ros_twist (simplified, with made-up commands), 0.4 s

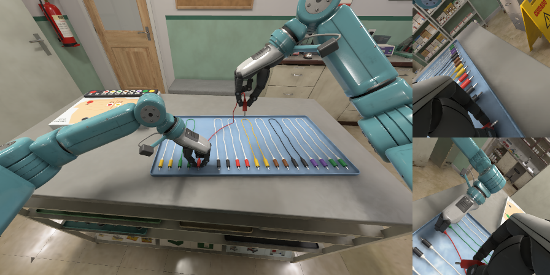R 561 -112 193, 0 0 -100, -1 100 0, 0, tips 15 37 124, 16 58 125, 7 44 63. L 471 26 19, 0 0 -100, -1 100 0, 0, tips 15 -36 124, 16 -58 125, 7 -44 67. Base. Head 0 43. Camera 203 0 388, 73 0 -68, 0 -100 0

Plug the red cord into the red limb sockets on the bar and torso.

right_twist: {linear: {x: 0.021, y: -0.028, z: 0.002}, angular: {x: -0.02, y: -0.06, z: -0.09}}
right_gripper: {position: 0.000}
right_thumb: {thumb_x: 0.000, thumb_y: 0.000, thumb_z: 0.000}
right_index: {index_x: 0.000, index_y: 0.000, index_z: 0.000}
right_middle: {middle_x: 0.000, middle_y: 0.000, middle_z: 0.000}
left_twist: {linear: {x: 0.000, y: 0.000, z: 0.057}, angular: {x: 0.00, y: 0.00, z: 0.00}}
left_gripper: {position: 0.000}
left_thumb: {thumb_x: 0.000, thumb_y: 0.000, thumb_z: 0.000}
left_index: {index_x: 0.000, index_y: 0.000, index_z: 0.000}
left_middle: {middle_x: 0.000, middle_y: 0.000, middle_z: -0.006}
cmd_vel: {linear: {x: 0.000, y: 0.000}, angular: {z: 0.000}}
head: {pan: 0.00, tilt: 0.00}
